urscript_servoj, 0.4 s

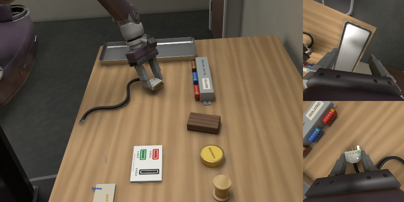R joints -35 55 24 69 -40 38 -63, 499 11 842, 24 -31 -92, -75 -66 2, 47. L joints 14 19 21 107 0 33 -14, 407 276 985, 0 0 -100, 0 100 0, 94. Torso joints 743. Camera 440 -870 1453, 4 78 -62, 99 -12 -9
servoj([-0.6129, 0.9524, 0.4170, 1.2003, -0.6939, 0.6717, -1.1055]) # right
rq_move(128) # right
servoj([0.2471, 0.3243, 0.3676, 1.8703, 0.0042, 0.5780, -0.2508]) # left
rq_move(0) # left
set_torso([0.743])

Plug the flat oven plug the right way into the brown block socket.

servoj([-0.6250, 1.1181, 0.2688, 1.0510, -0.6497, 0.5875, -1.6238]) # right
rq_move(154) # right
